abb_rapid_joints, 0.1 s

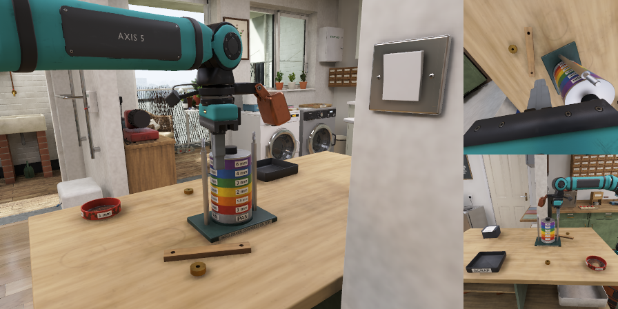R joints 5 13 77 0 90 29, 787 -59 182, 0 0 -100, 56 83 0, 0. Base. Camera 324 -435 342, 78 58 -23, 59 -81 -2
MoveAbsJ [4.6,12.9,76.6,0.0,90.4,29.3], vmax, fine, tool0;
g_MoveTo 0.0;
Set_base [0.0,0.0,0.0];

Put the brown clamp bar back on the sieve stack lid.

MoveAbsJ [4.7,12.8,77.3,0.0,89.9,29.7], vmax, fine, tool0;
g_MoveTo 40.0;
